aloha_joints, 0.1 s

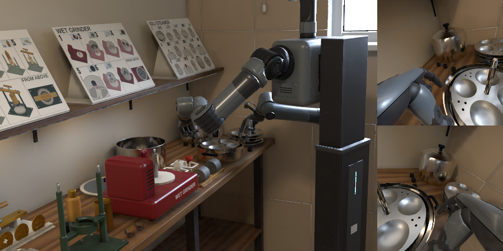R joints -2 25 -49 121 -18 -80 93, 442 -67 877, 12 31 -94, 85 -52 -6, 40, tips 17 7 123, 27 84 125, 6 44 75, -13 40 67. L joints 17 49 -34 109 54 -53 26, 548 154 898, -15 -30 -94, -93 36 3, 42, tips 17 -3 123, 27 -89 125, 6 -35 77, -13 -40 67. Torso joints 730. Base. Camera -1095 1672 1473, 72 -65 -22, -68 -74 -4
[0.295, 0.861, -0.591, 1.908, 0.939, -0.920, 0.458, 0.44, 0.017, -0.003, 0.123, 0.027, -0.089, 0.125, 0.006, -0.035, 0.077, -0.013, -0.040, 0.067, -0.043, 0.432, -0.857, 2.104, -0.318, -1.397, 1.618, 0.42, 0.017, 0.007, 0.123, 0.027, 0.084, 0.125, 0.006, 0.044, 0.075, -0.013, 0.040, 0.067, 0.730, 0.000, 0.000, 0.000]

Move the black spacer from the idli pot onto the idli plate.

[0.320, 0.909, -0.545, 1.920, 1.023, -0.956, 0.431, 0.44, 0.017, -0.004, 0.124, 0.027, -0.088, 0.125, 0.006, -0.035, 0.077, -0.013, -0.041, 0.067, -0.081, 0.603, -0.778, 2.136, -0.134, -1.183, 1.494, 0.26, 0.018, 0.019, 0.123, 0.026, 0.073, 0.124, 0.006, 0.043, 0.072, -0.013, 0.040, 0.064, 0.728, 0.000, 0.000, 0.000]
